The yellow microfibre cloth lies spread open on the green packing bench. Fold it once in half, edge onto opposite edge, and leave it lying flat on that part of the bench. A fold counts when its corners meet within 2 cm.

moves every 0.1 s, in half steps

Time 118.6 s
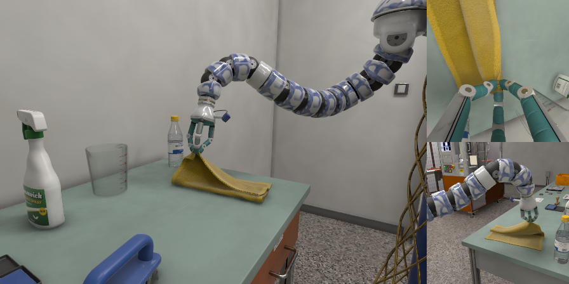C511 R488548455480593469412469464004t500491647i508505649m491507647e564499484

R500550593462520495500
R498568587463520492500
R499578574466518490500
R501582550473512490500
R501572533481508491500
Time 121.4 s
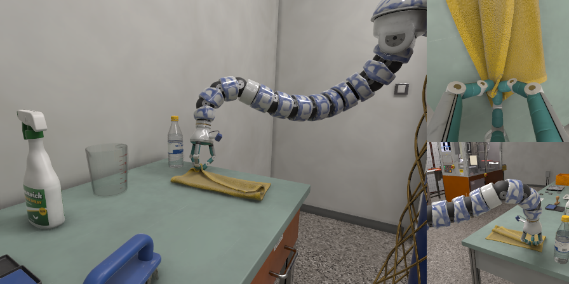C511 R488571475491596472404484479006t500484641i508503639m492504639e560510499

R520500528538500488500t500498502i504503504m497503504
R521500534538500488500t500500502i502502503m499501503
R524498537532500490500t500500502i502501503m499501503
R526500538520500493500t500500501i501501502m498500502
R525488532509504499500m499500501
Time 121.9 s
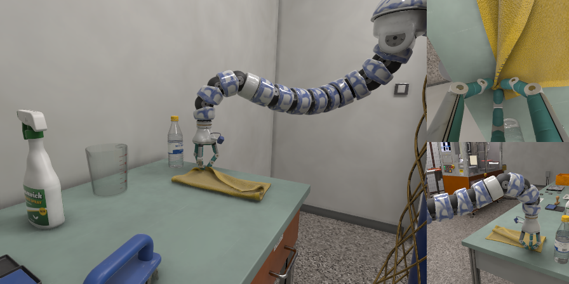C511 R492572483499600498403499476014t500482646i513507645m489507645e559504495

R521466519502512506500m499500501e529502482
R516452506498520511500t500490501i511507501m487507501e536510450
R517452496498526514500t500488501i513508501m486508501e538518422
R515458494496532515500i512507501e536520416
R519464492496536515500e533518415
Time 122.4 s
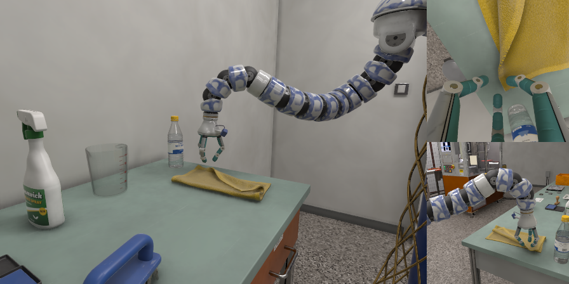C511 R496563486491600499401491491039t500471646i524514646m477513646e567506485

R520466491494538516500m497502500e532514421
R519468489494540516500e531512427
R519468489493542517500e529514430
R521470488492542516500e527514437
R521470485489542515500e531510444
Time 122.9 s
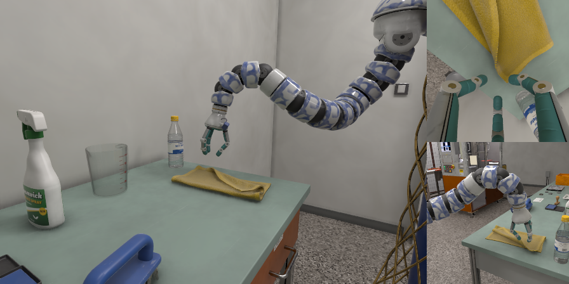C511 R500557485478598497405480523044t500470646i526515646m474515646e574508469

R520468483489542515500e529506448
R520468483488542514500
R521468485488542511500
R521468485487542509500
R522468482486544505500
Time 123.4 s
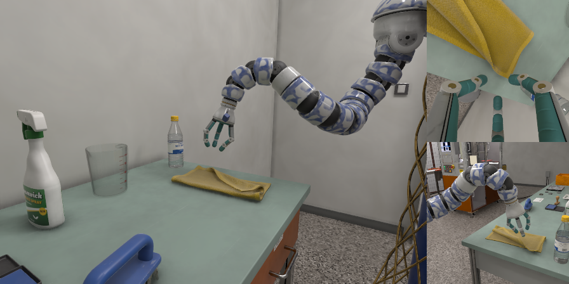C511 R503550482468595495418475551044t500470646i526515646m474515646e581508459

R523468481484544502500
R525468477484542499500
R525468477486540498500
R523468481489534498500
R518474485492524499500
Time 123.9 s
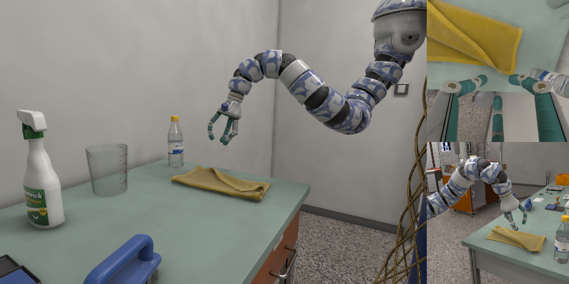C511 R509543477466594495441483579044t500470646i526515646m474515646e585504452

R513482491496514501500
hold
R504496495500502500500
hold
hold
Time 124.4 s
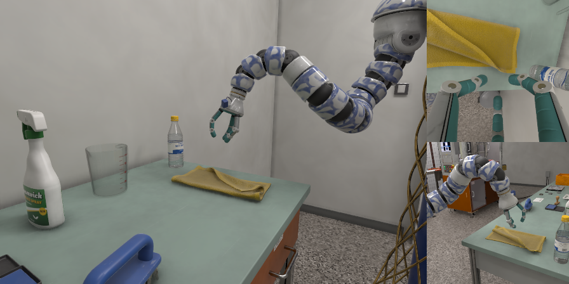C511 R510541476466594495446484583044t500470646i526515646m474515646e586502450

Re503494500
hold
Re503492500
hold
Re504490502
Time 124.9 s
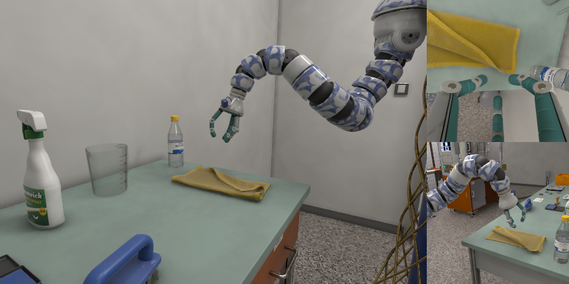C511 R510541476466594495446484583044t500470646i526515646m474515646e587500450

Re506492501
Re508486501
Re506490501
Re504492502
R502500499e505490504
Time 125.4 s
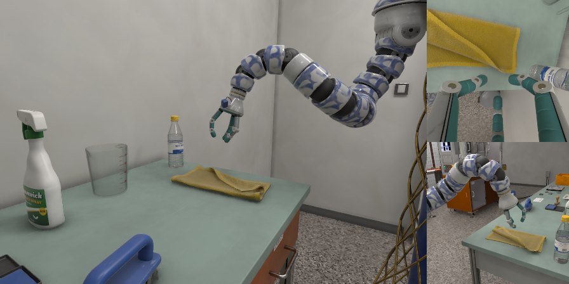C511 R510541476466594495446484583044t500470646i526515646m474515646e588498450

Re510484503
Re508490501
R503498498e508486504
Re506486501
Re508484504
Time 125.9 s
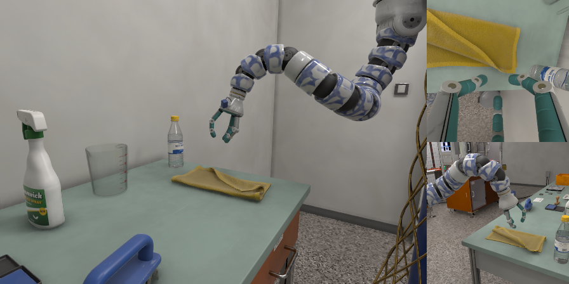C511 R510541476466594495446484583044t500470646i526515646m474515646e590495451

Re506488501
Re508486504
Re506486505
Re502488503
Re503494500
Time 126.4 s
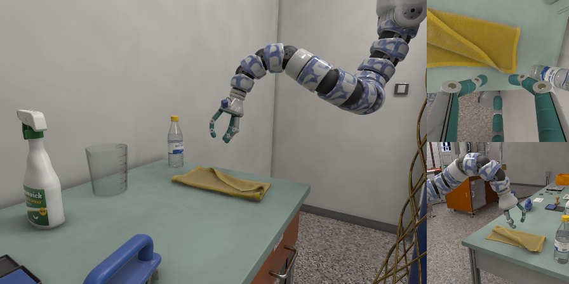C511 R510542476466594495446484583044t500470646i526515646m474515646e591492452

R502494499e503490505
Re504486502
R503496498
hold
hold
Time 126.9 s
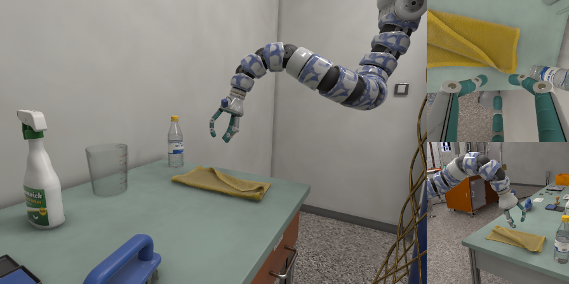C511 R510541476466594495446484583044t500470646i526515646m474515646e592490452

hold
R502500496
R503506476503494498500
R504516451507486493500
R507524429511474488500
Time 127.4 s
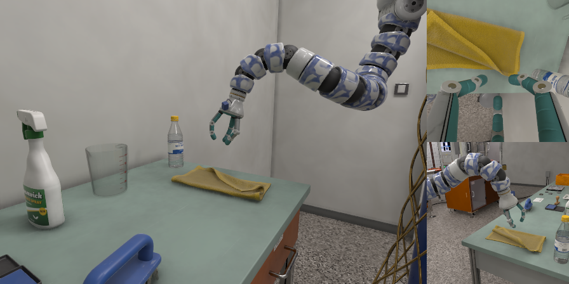C511 R510543471469595496441484579044t500470646i526515646m474515646e592491451

R507528419511468485500
R509530415512464482500
R509530415512462482500
R510528420509460481500
R511528421509460481500
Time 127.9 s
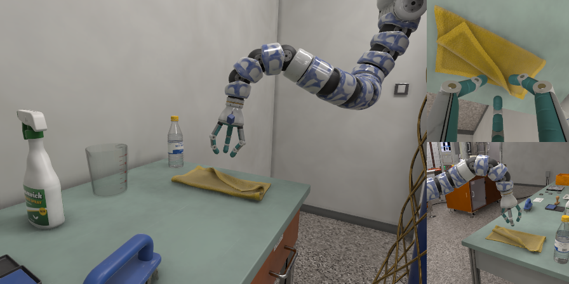C511 R512550453483599499419487558044t500470646i526515646m474515646e589493447

R512528420506460481500
R514530419506462481500
R515528424505464482500e464510498
R514524429501470484500e467510499
R513522439501476487500
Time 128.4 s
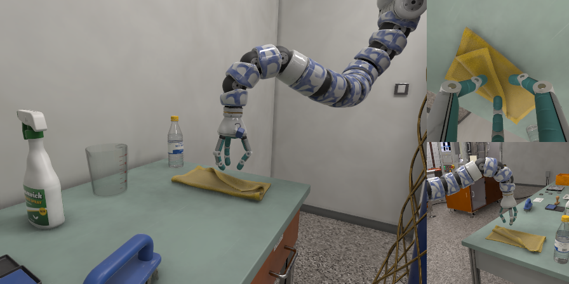C511 R515557436497600501406497533044t500470646i526515646m474515646e582494447

R511518453499484491500
R506508471499490496500
hold
hold
R503498498
hold
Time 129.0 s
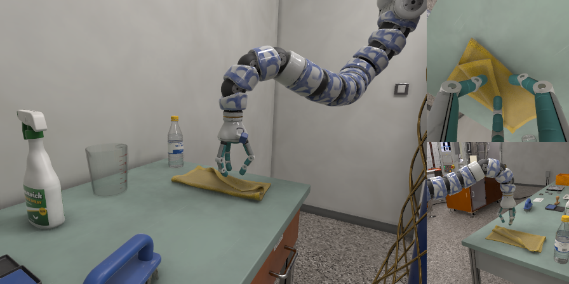C511 R516559431500600501404500528044t500470646i526515646m474515646e579494447

R503500498500502500500
R506508501500510500500
R510516503500520497500
R512524506502530496500
R512526506504536495500
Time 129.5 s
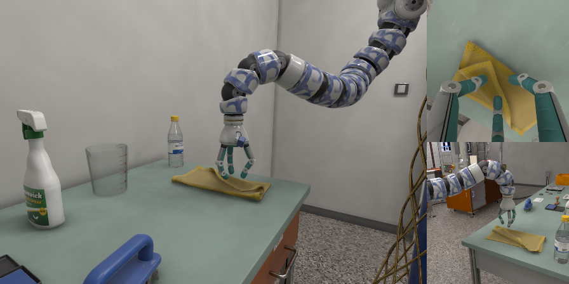C511 R517562432501600501407501537044t500470646i526515646m474515646e580496447

R510526508505536497500
R511526505503532498500e494510509
R510528503503522498500e498506514
R508528504502514499500e499506516
R504522502
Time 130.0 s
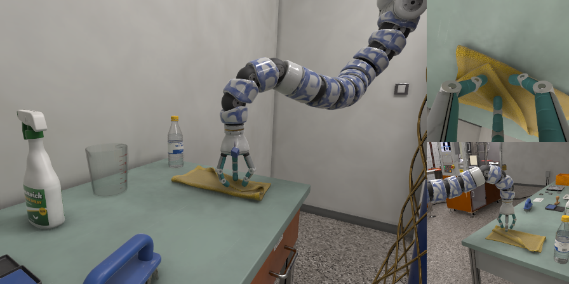C511 R519569433504600503418502557044t500470646i526515646m474515646e579499449

R504518502
R504512499
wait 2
R502498499
hold
Rt500505500i496498500m504498500
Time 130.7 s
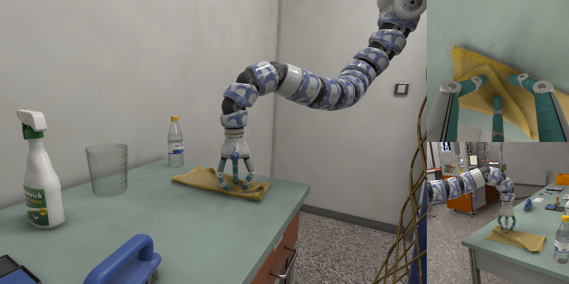C511 R519571434504600503418502557044t500470646i526515646m474515646e579500449

R504498499
R508498501i496498500
R510498503t500505500i496497500m504498500
R510498503t500505500i496497500m504498500
R510498503i496498500m504498500
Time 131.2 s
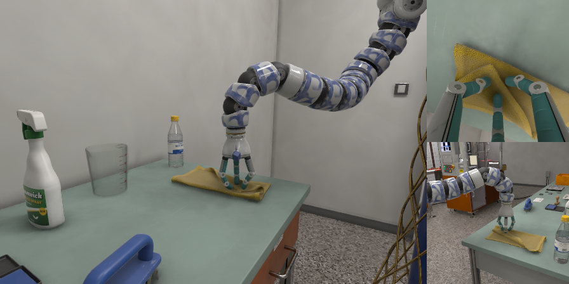C511 R520571434504600503418502557029t500478646i520511647m480512646e581501449

R511498502t500505500i496498500m504498500
R511498502t500505500i496498500m504498500
R508498501t500505500i496498500m504498500
R506498501t500505500i496497500m504497500
R504498499t500505500i496497500m504497500
